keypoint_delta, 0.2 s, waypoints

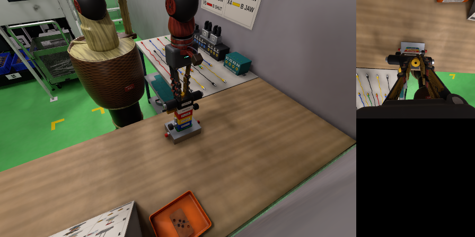R 11 380 475, 1 100 0, -83 0 -55, 24. Base. Camera 650, 0 74 67, 100 0 0

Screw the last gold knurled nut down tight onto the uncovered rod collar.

R499501500497499485503499514 B500500500
